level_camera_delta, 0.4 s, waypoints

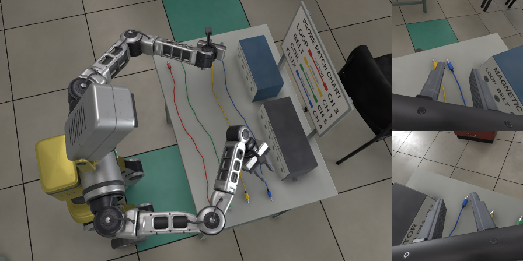R 309 1236 305, 58 67 -45, -64 5 -76, 38. L 139 1265 863, 27 62 74, 95 -5 -30, 38. Base. Camera 1444, 4 94 35, 100 -5 0

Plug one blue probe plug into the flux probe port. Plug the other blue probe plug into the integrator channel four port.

R521623502498515506500 L519598532498485507500
